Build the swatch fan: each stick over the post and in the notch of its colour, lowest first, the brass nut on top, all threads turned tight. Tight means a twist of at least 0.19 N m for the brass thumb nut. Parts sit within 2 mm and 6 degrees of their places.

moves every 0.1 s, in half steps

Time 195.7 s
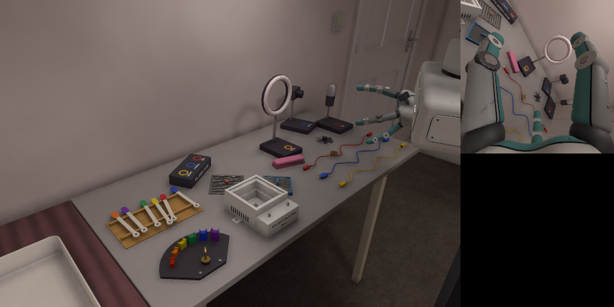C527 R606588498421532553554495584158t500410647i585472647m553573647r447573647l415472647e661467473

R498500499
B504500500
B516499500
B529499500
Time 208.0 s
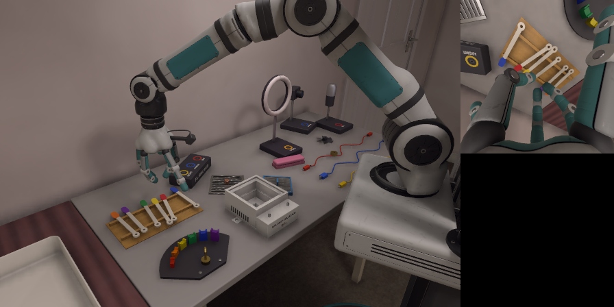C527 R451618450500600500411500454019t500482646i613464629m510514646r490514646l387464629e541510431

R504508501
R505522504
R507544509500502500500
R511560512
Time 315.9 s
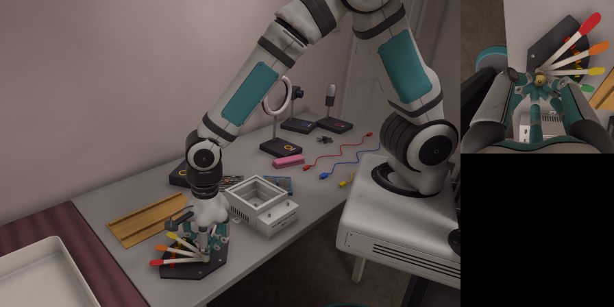C527 R488637403501600500507500600012t500482645i513513641m498514642r490505642l491494642e555498412

Rt500499500i501500500m501500500r500501500l499500500
R489508500t500499500m501501500r500501500
Rt500499500i502499500r501500499l500499500
Rt500499500i502499500m502500500r501501499l500498500
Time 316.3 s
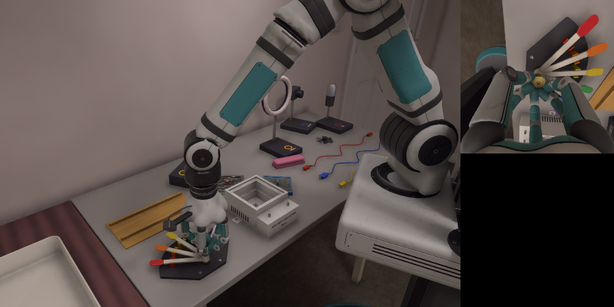C527 R488637403501600500508500600018t500480645i515513641m498516642r488507643l488494643e555499412

Rt500495500i506496501m506503501r499505500l495497501
Rt500489501i511487504m512510503r496511502l486495503
Rt500487501i511484505m515512504r494513503l482494504
Rt500493501i509485504m519509504r495514503l481494505
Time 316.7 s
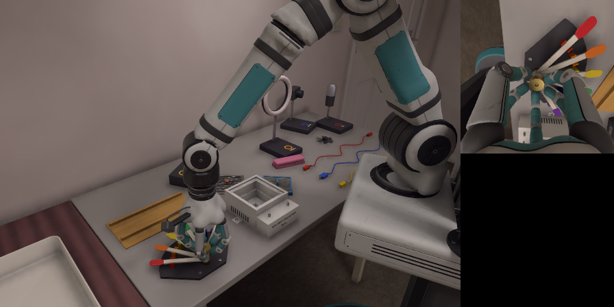C527 R487638403500600500508500600039t500469646i524500645m510525645r483518645l475490645e554499412

Rt500500501i505490502m510502502r498510502l490498503
Rt500501500i504493501m505499501r499506501l497500501
R504490501t500497500i506495500m503501500r498505500l498500500
R504480501t500493500i509495500m504505500r496506500l495499500
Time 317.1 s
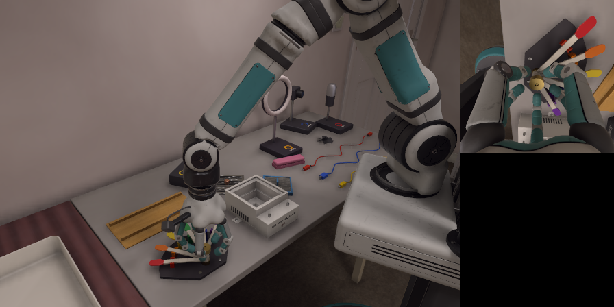C527 R487637403500600500508500600049t500467647i530491646m519526646r481526646l468489647e554499412

R502462501499500502500t500491500i510496500m506507500r495508500l492498500
R502440501498500506500
R502432501497500514500r497504500l496499500
R500440500497500527500
